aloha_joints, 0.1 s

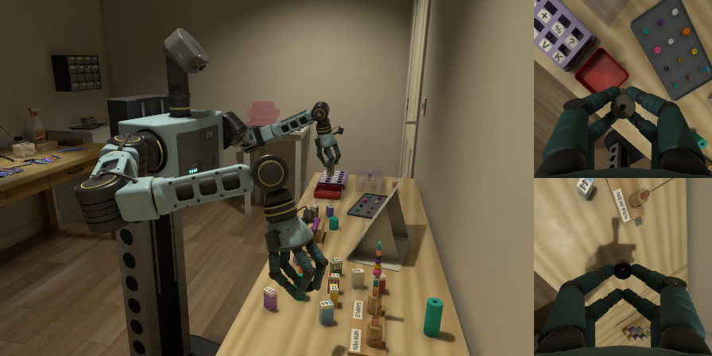R joints 80 57 -71 92 -108 86 -137, 581 -321 172, 34 -6 -94, 93 -16 34, 18, tips 19 -17 130, 19 17 131, -19 6 127, -19 -7 127. L joints -40 62 65 108 -117 105 -47, 316 607 165, 15 21 -97, 83 -56 1, 6, tips 19 11 130, 19 -12 130, -19 -12 130, -19 12 130. Torso joints 656. Base. Camera 826 -926 575, -45 85 -28, 89 46 -1
[-0.695, 1.077, 1.130, 1.880, -2.035, 1.824, -0.812, 0.05, 0.019, 0.011, 0.130, 0.019, -0.012, 0.130, -0.019, -0.012, 0.130, -0.019, 0.012, 0.130, 1.404, 0.997, -1.243, 1.608, -1.894, 1.501, -2.397, 0.16, 0.019, -0.017, 0.130, 0.019, 0.017, 0.131, -0.019, 0.006, 0.127, -0.019, -0.007, 0.127, 0.656, 0.000, 0.000, 0.000]

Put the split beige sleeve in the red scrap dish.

[-0.706, 1.080, 1.113, 1.725, -2.085, 1.757, -0.868, 0.00, 0.019, 0.008, 0.129, 0.020, -0.007, 0.129, -0.018, -0.006, 0.127, -0.018, 0.007, 0.128, 1.404, 0.997, -1.243, 1.607, -1.894, 1.502, -2.397, 0.03, 0.019, -0.006, 0.127, 0.019, 0.000, 0.124, -0.019, 0.000, 0.124, -0.019, -0.002, 0.125, 0.656, 0.000, 0.000, 0.000]
